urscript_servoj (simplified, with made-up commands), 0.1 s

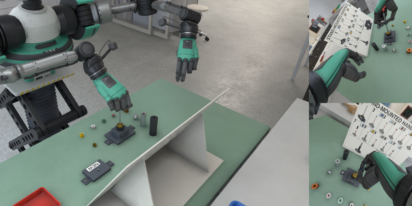R joints 96 34 -84 113 -124 77 -94, 502 15 118, -1 22 -98, 100 0 -1, 0, tips 18 37 103, 19 58 105, 6 44 71, -9 40 64, -21 39 57. L joints 118 63 -103 88 119 -63 -34, 564 264 175, 1 -1 -100, -58 81 -1, 27, tips 15 -26 124, 24 -68 126, 7 -67 125, -10 -40 66, -22 -39 60. Torso joints 221. Base. Camera 1066 -528 656, -51 66 -55, 76 64 6
right: servoj([1.6801, 0.5902, -1.4735, 1.9778, -2.1718, 1.3484, -1.6396])
right: rq_move(255)
right: set_thumb([0.018, 0.037, 0.103])
right: set_index([0.019, 0.058, 0.105])
right: set_middle([0.006, 0.044, 0.071])
right: set_ring([-0.009, 0.040, 0.064])
right: set_little([-0.021, 0.039, 0.057])
left: servoj([2.0671, 1.0918, -1.7934, 1.5299, 2.0712, -1.0996, -0.5889])
left: rq_move(184)
left: set_thumb([0.015, -0.026, 0.124])
left: set_index([0.024, -0.068, 0.126])
left: set_middle([0.007, -0.067, 0.125])
left: set_ring([-0.010, -0.040, 0.066])
left: set_little([-0.022, -0.039, 0.060])
set_torso([0.221])
set_base([0.000, 0.000, 0.0000])

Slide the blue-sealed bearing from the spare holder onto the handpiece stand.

right: servoj([1.6345, 0.5924, -1.5135, 1.9728, -2.2262, 1.3120, -1.6217])
right: rq_move(252)
right: set_thumb([0.017, 0.035, 0.106])
right: set_index([0.018, 0.059, 0.107])
right: set_middle([0.006, 0.044, 0.072])
left: servoj([2.0659, 1.0854, -1.7931, 1.5211, 2.0732, -1.1016, -0.5911])
left: set_thumb([0.015, -0.026, 0.125])
left: set_little([-0.021, -0.039, 0.060])
